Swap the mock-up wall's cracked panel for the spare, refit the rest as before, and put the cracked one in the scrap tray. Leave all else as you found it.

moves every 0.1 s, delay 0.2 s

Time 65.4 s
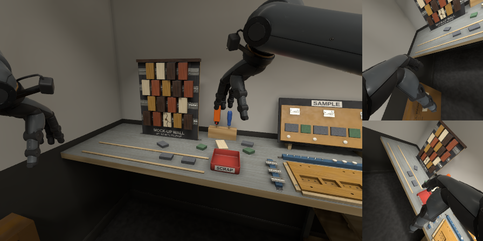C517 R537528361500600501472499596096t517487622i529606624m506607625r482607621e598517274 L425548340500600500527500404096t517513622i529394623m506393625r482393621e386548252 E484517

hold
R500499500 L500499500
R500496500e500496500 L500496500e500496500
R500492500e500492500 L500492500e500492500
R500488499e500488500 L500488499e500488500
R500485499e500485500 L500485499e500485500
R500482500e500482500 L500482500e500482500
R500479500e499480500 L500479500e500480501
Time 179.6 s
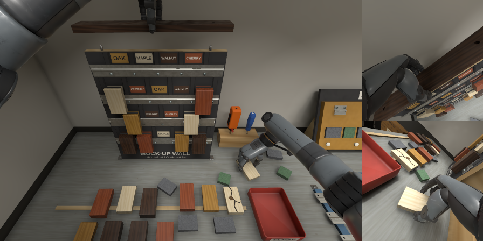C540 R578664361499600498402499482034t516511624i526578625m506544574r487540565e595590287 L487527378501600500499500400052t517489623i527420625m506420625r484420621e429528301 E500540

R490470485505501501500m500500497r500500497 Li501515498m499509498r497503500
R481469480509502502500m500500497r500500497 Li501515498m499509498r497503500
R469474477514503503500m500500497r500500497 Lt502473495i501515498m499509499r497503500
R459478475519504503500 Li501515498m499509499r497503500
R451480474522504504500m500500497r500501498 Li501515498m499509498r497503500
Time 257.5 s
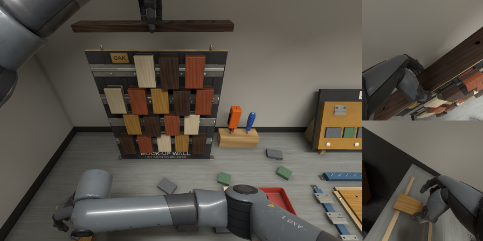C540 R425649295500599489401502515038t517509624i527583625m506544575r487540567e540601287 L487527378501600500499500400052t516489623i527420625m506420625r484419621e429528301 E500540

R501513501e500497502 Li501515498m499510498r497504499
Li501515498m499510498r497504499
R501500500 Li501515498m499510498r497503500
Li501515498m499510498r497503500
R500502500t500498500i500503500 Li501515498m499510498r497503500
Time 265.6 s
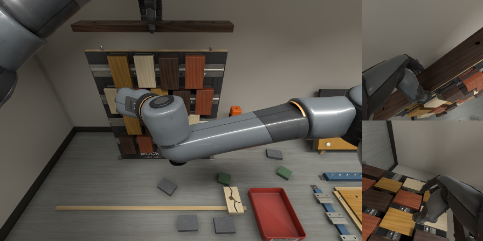C540 R477573351507544590401491512039t517508624i527583625m506544572r487540565e584547302 L487527378501600500499500400052t516489623i527420625m506420625r484419621e429528301 E500540

R544540487478504498500m500500501r500500501 Li501515498m499510498r497503500
R544541487478503499500 Li501515498m499510498r497503500
R544541488478502500500e531495474 Li501515498m499510498r497503500
R544540488479501501500 Li501515498m499510498r497504500
R544539488479501501500 Lt503473495i501515498m499510498r497504500
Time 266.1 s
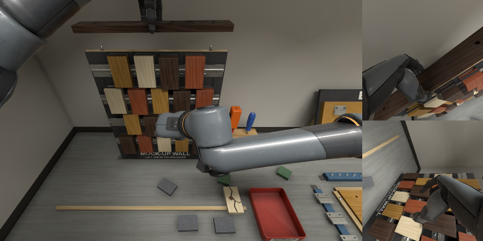C540 R501597343514576564402501520038t517509624i527583625m506543575r487540567e604548292 L487527378501600500499500400052t516489623i527420625m506420625r484419621e429528301 E500540

R544540488479500502500 Li501515498m499510498r497504500
R544541488479500503500 Li501515498m499510498r497504499
R545542488480500504500 Li501515498m499510498r497503499
R545542489480499504500 Li501515498m499510498r497503500
R545542489479499504500 Li501515498m499510498r497503500
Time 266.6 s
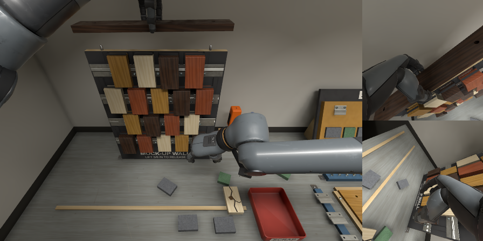C540 R525620336510595530402504519038t517509624i527583625m506544575r487540567e617545277 L487527378501600500499500400052t517489623i527420625m506420625r484420621e429528301 E500540

R545542489479499504500 Li501515498m499510498r497503500
R542542488480498504500 Li501515498m499510498r497503500
R533541489484498504500 Li501515498m499510498r497503500
R522539492489499503500 Li501515498m499510498r497503500
R512534496494500501500e495518509 Li501515498m499510498r497503500
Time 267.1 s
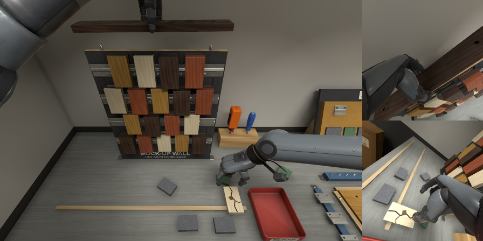C540 R549643329501600495401502516038t517509624i527583625m506544575r487540567e621547272 L487527378501600500499500400052t517489623i527420625m506420625r484420621e429528301 E500540

R504526498e495512508 Li501515498m499510498r497503500
R500513499e497507504 Lt501473495i501515498m499510498r497503500
R499504499500500500500e499501502 Li501515498m499510498r497503499
Re500498501 Li501515498m499510498r497503499
Li501515498m499510498r497503500
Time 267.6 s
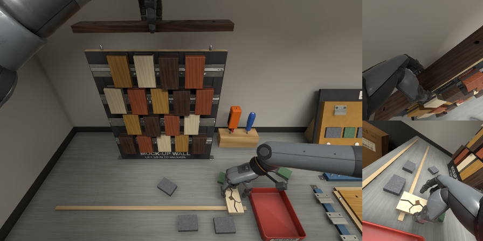C540 R554657327499599487401501515038t517509624i527583625m506544575r487540567e619556275 L487527378501600500499500400052t517489623i527420625m506420625r484420621e429528301 E500540

L500501499i501515498m499510498r497503500
L500508499i501515498m499510498r497503500
R500499500 L500515499501500500500i501515498m499510498r497503500
L500518499501501501500i501515498m499510498r497503500
L500517499t502473495i501515498m499510498r497503500
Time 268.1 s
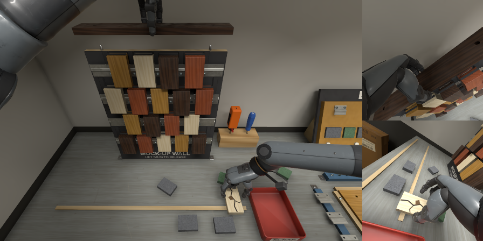C540 R553657327499599487401501515038t517509624i527583625m506544575r487540567e619556276 L487529378500600500499500400052t517489623i527420625m506420625r484419621e428529301 E500540

L500512499i501515498m499510498r497503500
L500507499i501515498m499510498r497503500
L500505499i501515498m499510498r497503500
L500505499i501515498m499510498r497504500
L500505500i501515498m499510498r497504500
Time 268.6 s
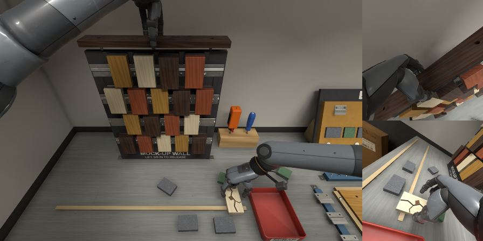C540 R554657327499599487401501515038t517509624i527583625m506544575r487540567e619556275 L487537378500600501498501400052t517489623i527420625m506420625r484419621e425534301 E500540

L500506500i501515498m499510498r497504499
L500507499i501515498m499510497r497504499
L500507499i501515498m499510498r497503500
Lt503473495i501515498m499510498r497503500
Li501515498m499510498r497503500
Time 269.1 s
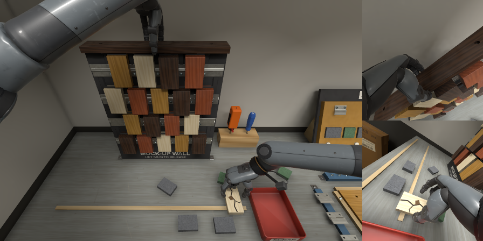C540 R554657327499599487401501515038t517509624i527583625m506544575r487540567e619556275 L487541378500600501498501400052t517489623i527420625m506420625r484420621e424536301 E500540

L500503500i501515498m499510498r497503500
R500500500 Li501515498m499510498r497503500
R500502500t500498500i500503500 Li501515498m499510498r497503500
R500509500501499500500 L500503500500500500500i501515498m499510498r497503500
R500516500 Li501515498m499510498r497503500
R500517500 Li501515498m499510498r497503500
R500514501 Li501515498m499510498r497503500
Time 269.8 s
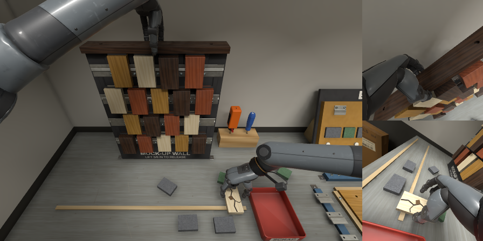C540 R554659327499599487401501515040t517508624i527585625m506544575r487540567e618557276 L487541378500600501498501400052t517489623i527420625m506420625r484419621e423536302 E500540

R500508500501500500500 Li501515498m499510498r497503500
Li501515498m499510498r497504500
Li501515498m499510498r497504500
Li501515498m499510498r497504499
L500499500i501515498m499510498r497504499
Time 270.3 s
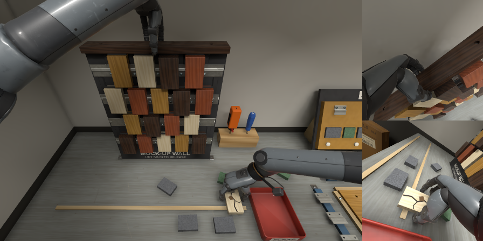C540 R554665327499599488401501514041t517507624i527586625m506544575r487540567e617561277 L487541378500600501498501400052t517489623i527420625m506420625r484419621e423536302 E500540

Li501515498m499510498r497503500
Li501515498m499510498r497503500
Li501515498m499510498r497503500
Li501515498m499510498r497503500
Li501515498m499510498r497503500
Li501515498m499510498r497503500
Li501515498m499510498r497503500
Rt500501500i500499500 Lt502475496i500513499m499509498r499503500
Rt500504500i499495500 Lt501489499i501506500m499504499r499501500
Lt500501500i500500499m500499500r500499500
Rt500503500i499495500 Lt500501500i500499500r500499500
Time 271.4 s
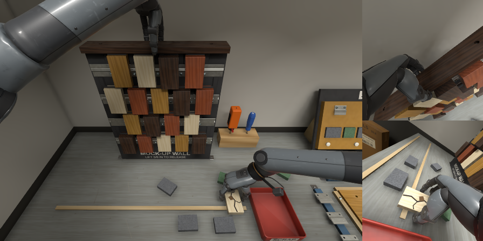C540 R554665327499599488401501514040t517507624i527585625m506544575r487540567e617561277 L487540378500600501498501400052t517489623i527420625m506420625r484419621e423536301 E500540

Rt500503500i499495500 Lt500501500i500498500m500498500r500498500
Rt500498500i499495500 Lt500501500i500498500m500498500r500497500
Rt501503500 Lt500503500i500497500m500496500r500496500
Rt501512499i499490498m500500497r500500497 Lt500508500i501492500m500492500r499491500
Rt502521498i499484497 Lt500508500i501491500m500491500r499492500
Rt501520498i499483497m500500497r500500497
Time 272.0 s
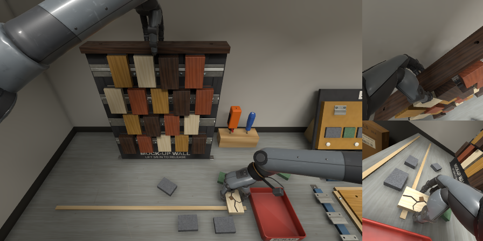C540 R554665327499599488401501514035t517509624i526578625m506544575r487540567e617561277 L487540378500600501498501400059t517492623i527416625m506416625r484416621e423536302 E500540

Rt502522497i499480496m500500497r500500497 Lt500502500
Rm500500497r500500497
Rm500500497r500500497
R500490500m500500497r500500497 L500501500t500499500
R500478500
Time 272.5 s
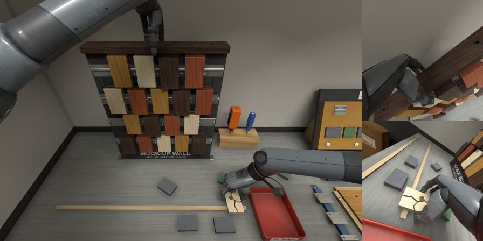C540 R554665327499599488401501514032t515512623i526578625m506544570r487540562e617561277 L487540378500600501498501400076t517500623i528408625m506407625r483408621e423536302 E500540

R500467501t504520497m500500497r500501498 L500494499
R501461499 L500483499
R512460496 L500475499
R526464491501500500500m500501498r500501499 L499471498
R542474485503500500500e515477464 L495472486
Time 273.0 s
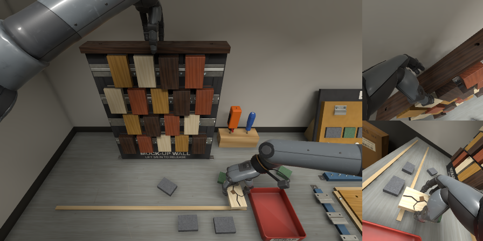C540 R554652327499599489401501514032t515512623i526578625m506544566r487541558e620554273 L487537378500600501498501400075t517499623i528408625m506407625r483408621e425535301 E500540

R554486481504500500500e513479461 L490477470
R557495479504499500500 L483484457e471496486
R554502480504499499500 L478491448e460492477
R539512486502500499500 L476495446e456486468
R519521493 L478497447e461489467
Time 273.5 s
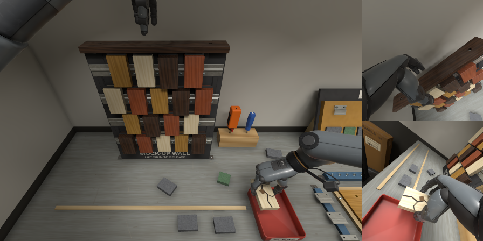C540 R577640319499600495401500514032t515512623i526578625m506545564r487542557e627542254 L482525367500600502498502400075t517499623i528408625m506407625r483408621e420529298 E500540

R506519498t505521498r500501499 L483498457e471492472
L488499470e479491476
R500501501 L493499483e488492484
hold
hold
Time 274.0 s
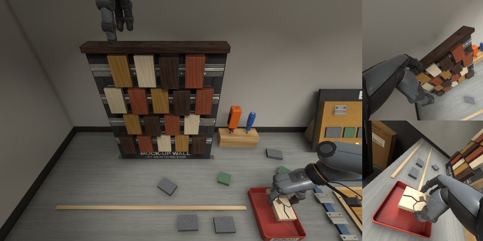C540 R588647315500600497401501514033t516512624i526578625m506545564r486543556e628543251 L472523342500600502498502400075t517499623i528408625m506407625r483408621e402524283 E500540

hold
L500501500
hold
R500503499
R501512499
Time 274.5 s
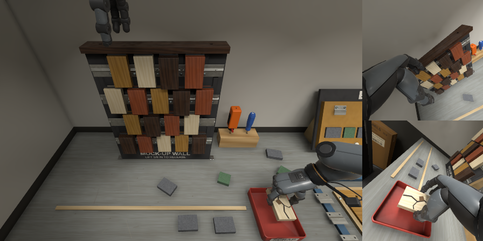C540 R588648315500600497401501514033t517512624i526578625m506545564r486543556e628543251 L472523340500600501498501400075t517499623i528408625m506407625r483408621e400523281 E500540

R501522499
R501528500
R501528500501500500500
R500520499
R499513499
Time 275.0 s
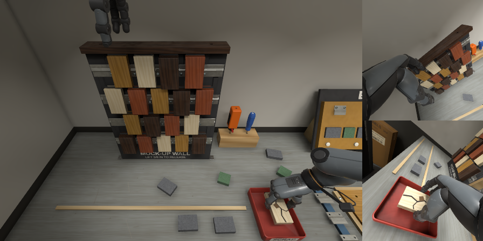C540 R589656315500600496401501514033t517512624i526578625m506545564r486543556e628548255 L472523340500600501498501400075t517499623i528408625m506407625r483408621e400523281 E500540

R499510499
R500507500
R500503500
R500502500t502521497
hold
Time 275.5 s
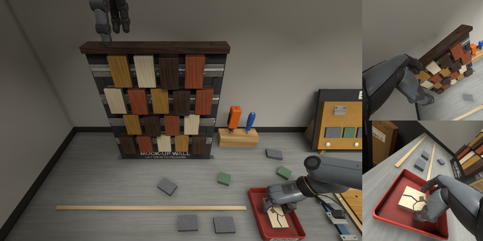C540 R589664315500600497401501514033t517512624i526578625m506545564r486543556e627552258 L472523340500600501498501400075t517499623i528408625m506407625r483408621e401523281 E500540

hold
Rt502514499i499487498
R501501500t501503500i500497500
Rt500499500i500501500
R500501500t500499500i500501500
R500500500t500498500i500501500
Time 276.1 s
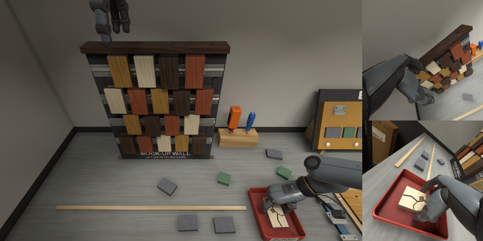C540 R589664315500600497401501514034t516511624i526579625m506545564r486543556e627552258 L472523340500600501498501400075t517499623i528408625m506407625r483408621e401523281 E500540

R500497500t500498500i500502500
R500487500t501494500i501507500m500499503r500499502
R500477500t501493500i501509500m500500506r500499505
R500470500t500495500i500506500m500500506r500499505
R500467499t500498500m500500506r500499505
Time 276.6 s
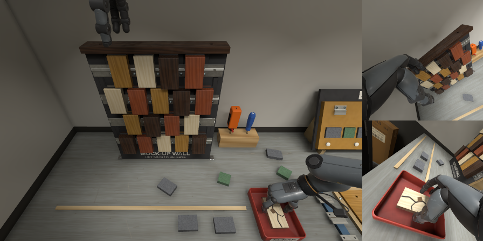C540 R589660315500600497401501514042t517506624i527585625m506544565r486543557e628551257 L472523340500600501498501400075t517499623i528408625m506407625r483408621e400523281 E500540

R500462496m500500505r500499505
R500457492m500500504r500499504
R500454485r500499503
R500453479
R499461480
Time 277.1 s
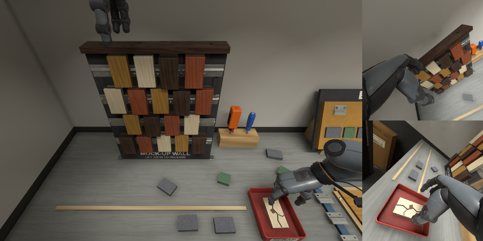C540 R589640313501600498401501514047t517503624i527589625m506544574r487541565e629541246 L472523340500600501498501400075t517499623i528408625m506407625r483408621e400523281 E500540

R499473486
R500487494
R501496499
hold
hold
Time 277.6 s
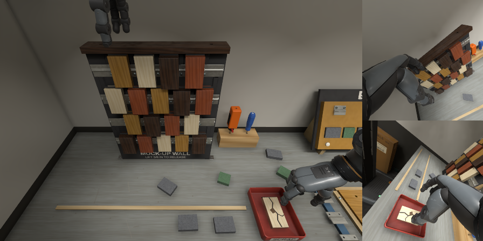C540 R589624305501600498401501514047t517503624i527589625m506544574r487540566e627531233 L472523340500600501498501400075t517499623i528408625m506407625r483408621e401523281 E500540

hold
hold
hold
hold
hold
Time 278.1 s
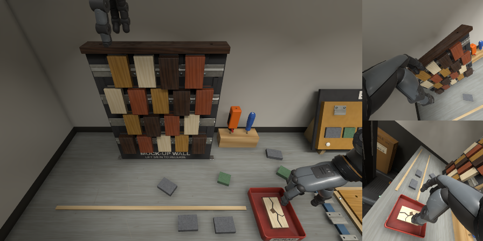C540 R589624305500600497401501514047t517503624i527589625m506544574r487540566e627531233 L472523340500600501498501400075t517499623i528408625m506407625r483408621e401523281 E500540

hold
hold
hold
hold
hold
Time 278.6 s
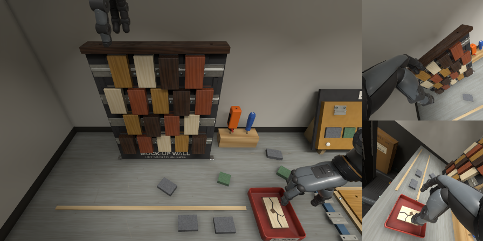C540 R589625305500600497401501514047t517503624i527589625m506544574r487540566e627531233 L472523340500600501498501400075t517499623i528408625m506407625r483408621e400523281 E500540

hold
hold
hold
hold
hold
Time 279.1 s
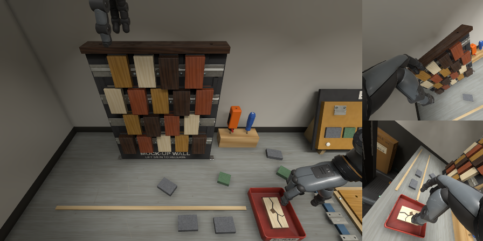C540 R589625305500600497401501514047t517503624i527589625m506544574r487540566e627531232 L472523340500600501498501400075t517499623i528408625m506407625r483408621e400523281 E500540

done
